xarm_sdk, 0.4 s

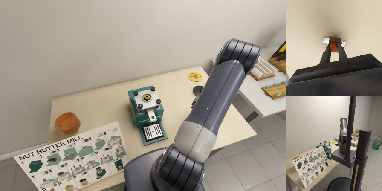R 348 -345 50, 0 -1 -100, 86 50 -1, 24. Base. Head -17 53. Camera 12 130 850, 58 -18 -80, -30 -96 0
arm.set_servo_cartesian([347.6, -344.7, 50.2, -179.7, 0.2, 120.3])
arm.set_gripper_position(187)
base.move(0.0, 0.0, 0.0)
head.move(-17.2, 52.6)

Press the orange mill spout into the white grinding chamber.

arm.set_servo_cartesian([347.6, -345.1, 55.8, -179.8, 0.3, 120.2])
arm.set_gripper_position(110)
